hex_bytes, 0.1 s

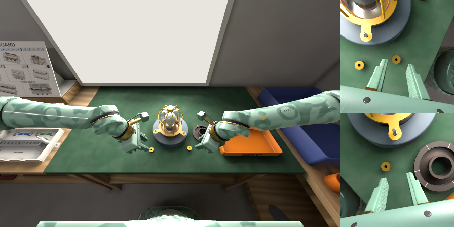R 132 467 234, -29 94 18, 50 -1 86, 35. L -104 449 221, 38 92 9, 23 1 -97, 35. Base. Head 0 49. Camera 528, 0 75 66, 100 0 0

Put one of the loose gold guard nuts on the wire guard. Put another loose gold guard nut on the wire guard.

8257CF8738198337C0AE77E47FB88983E81D77BAE0800800800800800
